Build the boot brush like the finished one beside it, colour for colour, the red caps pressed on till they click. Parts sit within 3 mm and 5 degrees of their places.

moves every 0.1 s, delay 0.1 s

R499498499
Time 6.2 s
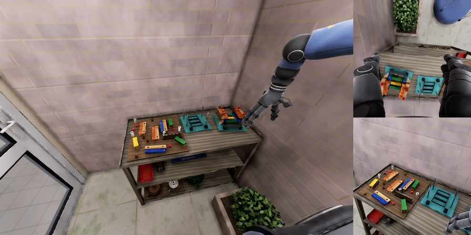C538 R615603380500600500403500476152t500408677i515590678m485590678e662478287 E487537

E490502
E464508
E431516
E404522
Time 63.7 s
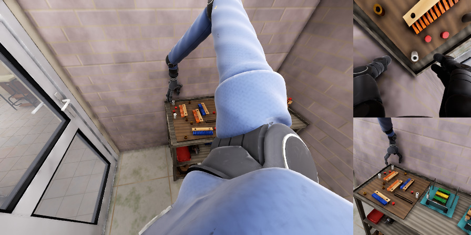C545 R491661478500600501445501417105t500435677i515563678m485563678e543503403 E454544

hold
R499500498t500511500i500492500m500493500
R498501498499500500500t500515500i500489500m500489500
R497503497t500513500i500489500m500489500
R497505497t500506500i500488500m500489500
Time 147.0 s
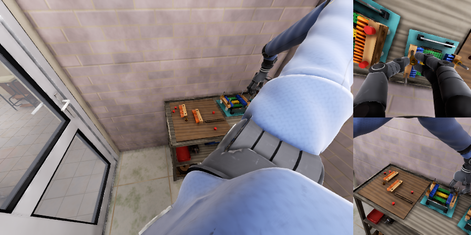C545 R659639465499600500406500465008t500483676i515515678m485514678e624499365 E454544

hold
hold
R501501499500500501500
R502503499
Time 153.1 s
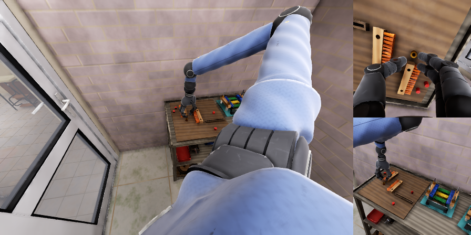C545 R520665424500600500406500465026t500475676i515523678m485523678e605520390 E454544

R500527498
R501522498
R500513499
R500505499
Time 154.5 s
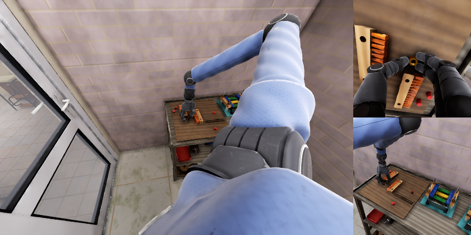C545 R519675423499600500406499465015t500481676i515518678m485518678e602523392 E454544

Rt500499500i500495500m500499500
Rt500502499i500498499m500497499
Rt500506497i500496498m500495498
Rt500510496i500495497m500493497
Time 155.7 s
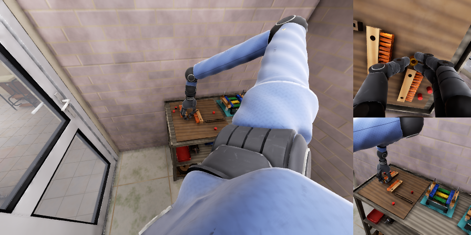C545 R522669425499600501406499465009t500484676i515514678m485516678e609526389 E454544

R528488512t500509497m500492497e498468492
R532490515e493458492
R536490516e498468490
R544489520e506478487
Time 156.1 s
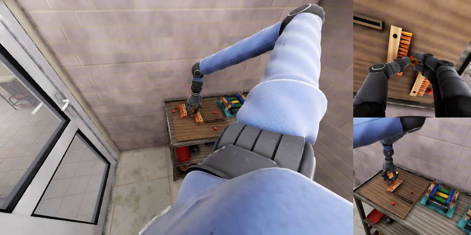C545 R533664431499600500406499465008t500484676i515514678m485515678e611515384 E454544

R552488524
R555486527
R555486527
R555486526
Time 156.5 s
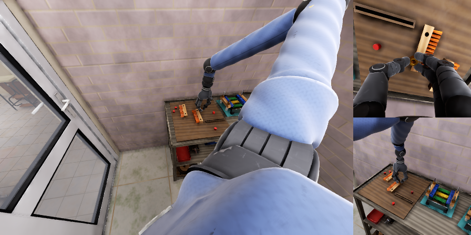C545 R557659443499600500406499465008t500484676i515514678m485515678e616503376 E454544

R554487526e502491494
R556486527e500492496
R556486527
R556487526
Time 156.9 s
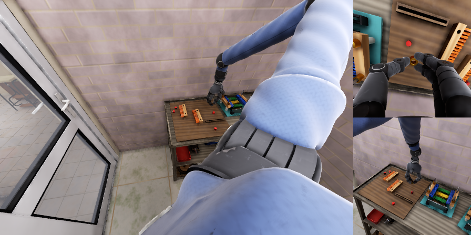C545 R578655454499600500406499465008t500484676i515514678m485515678e617499373 E454544

R555486526
R555486526
R555486526
R556487526e495513511
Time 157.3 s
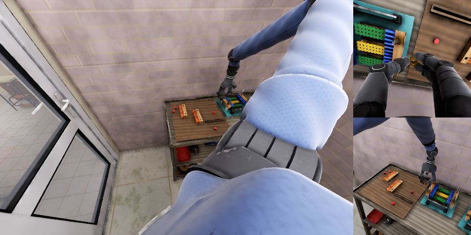C545 R602649465499600500406499465008t500484676i515514678m485515678e617499372 E454544

R556486527e493515513
R555486527e492520516
R554487525e492524518
R553487524
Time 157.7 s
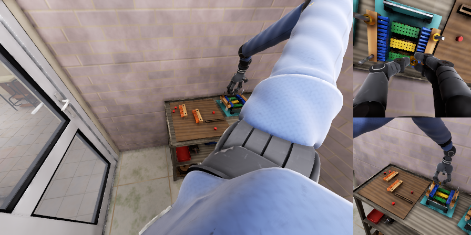C545 R628643479499600500406499465008t500484676i515514678m485515678e614504377 E454544

R551487523
R543489520
R534492515
R523494509
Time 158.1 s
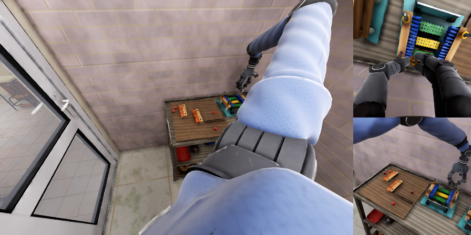C545 R647640488499600500406499465008t500484676i515514678m485515678e611512382 E454544

R514496504
R506497500
hold
hold
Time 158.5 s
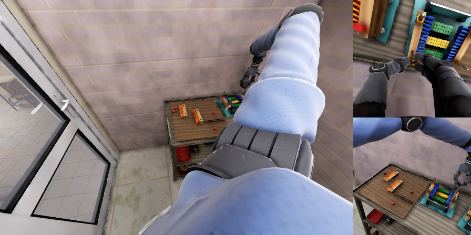C545 R654639492499600501406499465008t500484676i515514678m485515678e610516385 E454544

hold
R499498498
hold
hold
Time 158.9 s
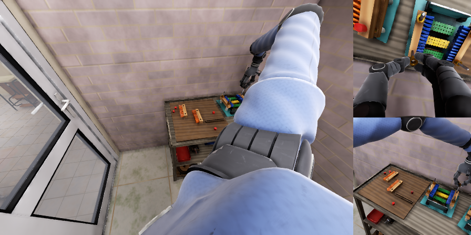C545 R654639492499600501406500465008t500484676i515514678m485515678e610516385 E454544

hold
hold
R500503498500500501500
R501508498
R502510497500500501500
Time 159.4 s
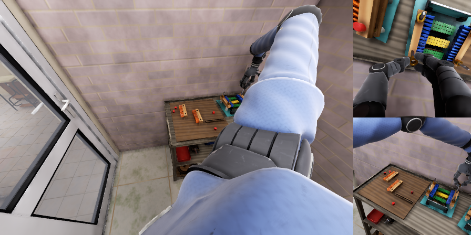C545 R654640492499600500406499465008t500484676i515514678m485515678e610517385 E454544

R501510497
R499516497
R498522497
R499524497
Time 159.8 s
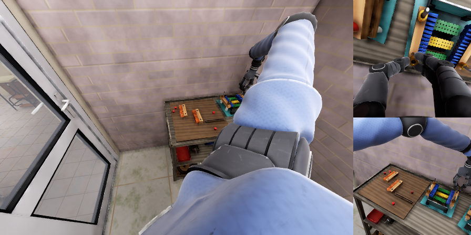C545 R654648492498600500406498465008t500484676i515514678m485515678e610524387 E454544

R500522497
R500515496
R499507497
R499501497
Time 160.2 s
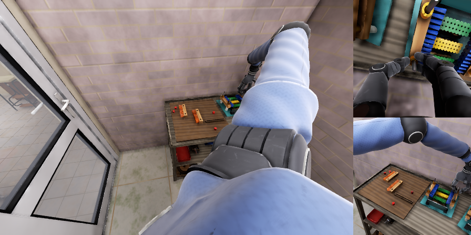C545 R655656492498600500406498465008t500484676i515514678m485515678e611528387 E454544

hold
hold
R499497497t500507497i500495498m500494498
Rt500502499i500498499m500498499
Rt500499500i500501500m500501500
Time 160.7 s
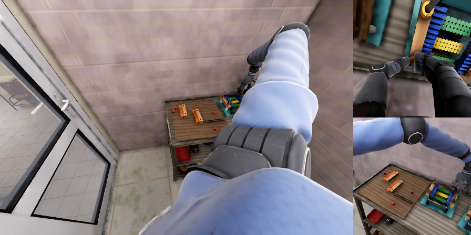C545 R655657492498600500406498465009t500484676i515514678m485516678e611529388 E454544

R499495497t500498500i500502500m500502500
R499489497t500497500i500503500m500503500
R498479497t500496500i500504500m500504500
R497463497t500488500i500514500m500512500
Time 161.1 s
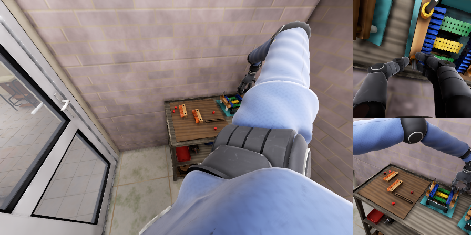C545 R655655492498600500406498465014t500481676i515517678m485518678e611528387 E454544

R494453496t500481500i500520500m500519500
R480463491t500477500i500523500m500522500e492474498
R465480488500501500500i500517500
R456491485
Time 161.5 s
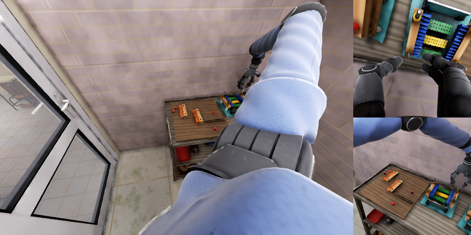C545 R647639490498600501406499465059t500458677i515540678m485540678e611512383 E454544

R448496484499502500500i500504500
R441499482499502500500
R437500480500503500500
R436500480500503500500
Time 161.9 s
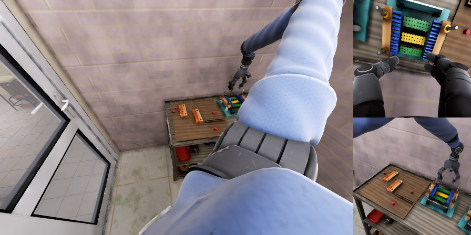C545 R623639483499600501405499469065t500455676i515543678m485543678e611501377 E454544

R436501480500503500500
R436503480499503500500
R438507481499504501500e494503506
R439510481499504501500
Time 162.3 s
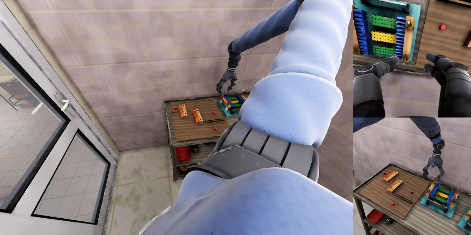C545 R600641476500600501404500473065t500455676i515543678m485543678e611498376 E454544

R439512481500503501500
R439512481500503500500
R439512481500504500500e490514514
R439512481500504501500e488514515
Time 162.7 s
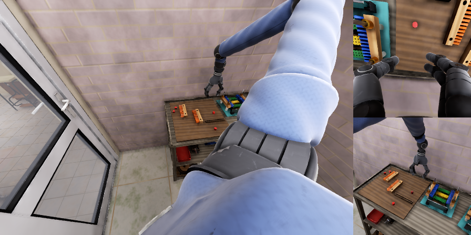C545 R573647468501600501402501478065t500455676i515543678m485543678e609499379 E454544

R440512481500503501500e486515516
R440512481500503501500e483515518
R439512482500503501500e479514519
R438512482500503501500e473512520
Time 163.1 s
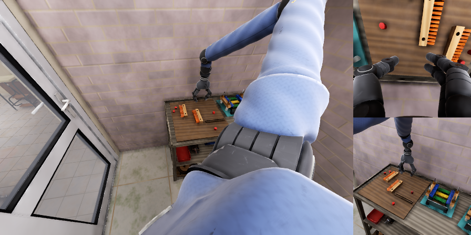C545 R544654460501600501401501484065t500455676i515543678m485543678e600504387 E454544

R441512482500502501500e470510520
R443510482500502501500e468507519
R451509484500502501500e470506516
R462507488
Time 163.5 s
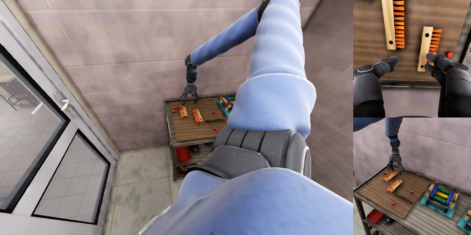C545 R520660452501600501401501487065t500455676i515543678m485543678e586505394 E454544

R475504491
R486501494
R494499497
hold
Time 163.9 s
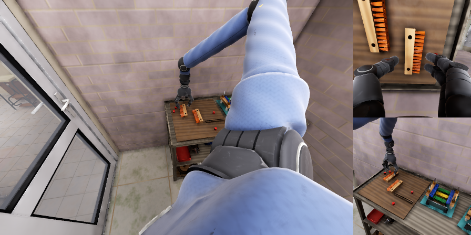C545 R512661450500600501401500487065t500455676i515543678m485543678e581505396 E454544

hold
R500500499
R499507499500501501500
R499516498
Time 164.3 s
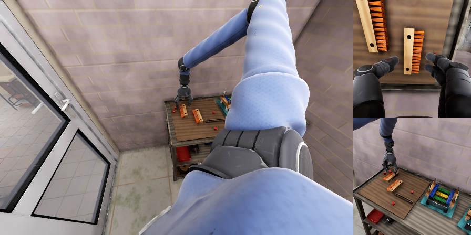C545 R512663450499600501401500488065t500455676i515543678m485543678e581507397 E454544

R500523498
R500525498
R500519498
R500512498
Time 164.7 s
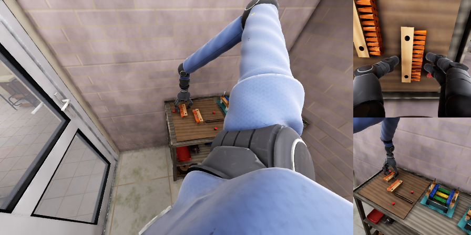C545 R512672450499600500401500488065t500455676i515543678m485543678e579511399 E454544

R500505499
hold
hold
hold
Rt500505500i500495500m500495500
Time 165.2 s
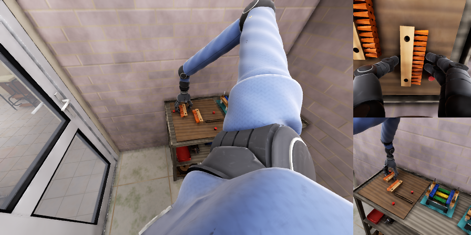C545 R512675450499600501401499488065t500455676i515543678m485543678e578513400 E454544

hold
Rt500505500i500495500m500495500
Rt500505500i500495500m500495500
Rt500505500i500495500m500494500
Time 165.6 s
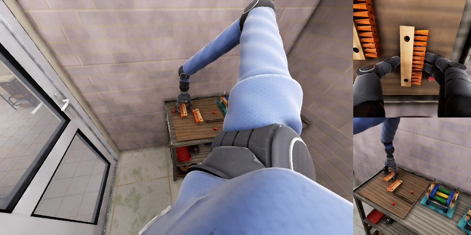C545 R512675450499600501401499488056t500460676i515539678m485539678e578513400 E454544

Rt500505500i500495500
Rt500503499i500498499m500498499
Rt500508498i500495498m500494498
Rt500513497i500491498m500490498
Rt500514497i500490498m500489498
Rt500514497i500489498m500489498
Rt500514497m500488498
R500493498
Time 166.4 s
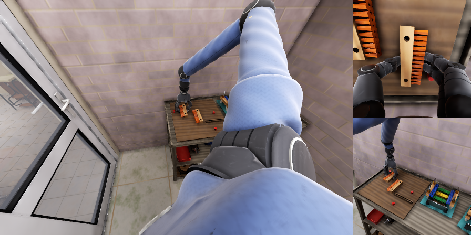C545 R512675450499600501401499488051t500463676i515536678m485536678e578513400 E454544

R501485498
R510478500500494500500
R526474504500485500500
R539475506500476500500e521485486
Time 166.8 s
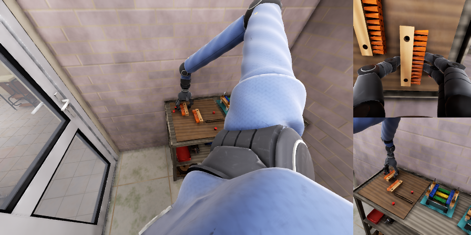C545 R517667451499600501402499478051t500463676i515536678m485536678e584509396 E454544

R544479507500469500500e518483486
R542482507500466500500e511483488
R539483507500465499500
R536485505500466499500
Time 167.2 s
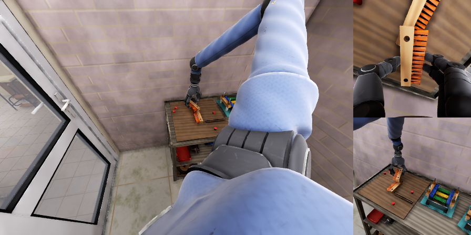C545 R533661454498600500420499440051t500463676i515536678m485536678e590502391 E454544

R534485505500466499500
R534486505501466499500
R532486505501466499500e492483495
R531486505500465499500e490483496
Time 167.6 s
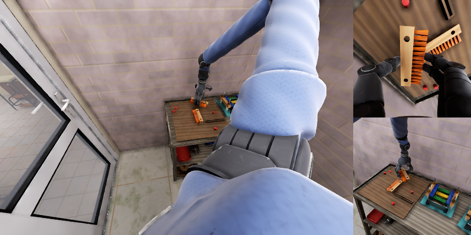C545 R549655458499600500465500406051t500463676i515536678m485536678e590491385 E454544

R530486504500466500500e489485497
R531487504500466500500
R531487504501466499500
R530487504501466500500
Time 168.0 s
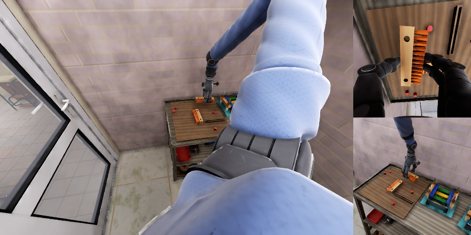C545 R562650460500600500516500401051t500463676i515536678m485536678e586483382 E454544

R530486505500466500500
R531487505500465500500
R531487504500466499500e485494502
R532487504501466499500e485496503
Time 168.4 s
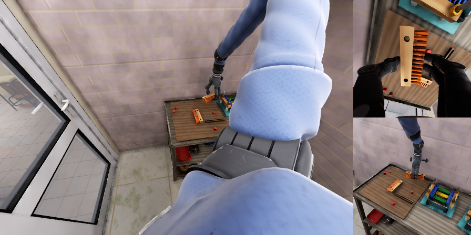C545 R574646463499600500557500418051t500463676i515536678m485536678e583479381 E454544

R533485505501465500500e487497503
R534485505500465500500
R536486505500466500500
R538490506500467500500
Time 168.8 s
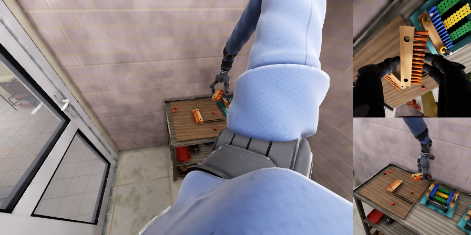C545 R590640466500600500592500462051t500463676i515536678m485536678e576474380 E454544

R540494506500466500500
R539497506501469500500
R537498505501475500500
R530498504500482500500
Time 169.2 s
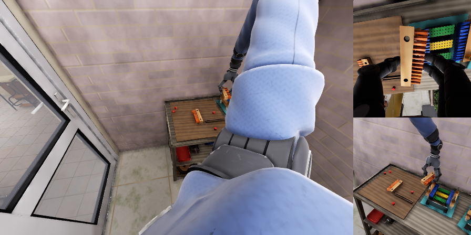C545 R606639469499600501600501506051t500463676i515536678m485536678e575477383 E454544

R521499502500488499500
R511499500501494499500
R504498499501498500500
hold
